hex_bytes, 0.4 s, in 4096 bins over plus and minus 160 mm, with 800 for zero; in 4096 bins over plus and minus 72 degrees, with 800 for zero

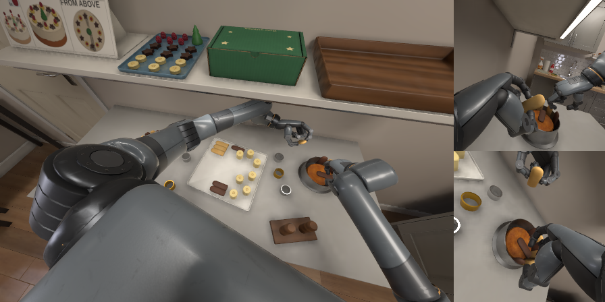R 416 556 239, 24 96 -15, 14 12 98, 23, tips 17 19 108, 26 74 109, 6 44 75, -13 40 67. L 316 508 383, 44 51 -74, -90 30 -32, 12, tips 17 -25 108, 26 -65 109, 6 -44 71, -13 -40 63. Base. Head 30 56. Camera 660, 0 83 56, 100 0 0

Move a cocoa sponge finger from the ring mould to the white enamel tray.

7DA98285C7D286499CC968008228037FC7EF8048007FF7ED8008007EF800800800800800800E3F800800800800800800800800800800800800800800800800800
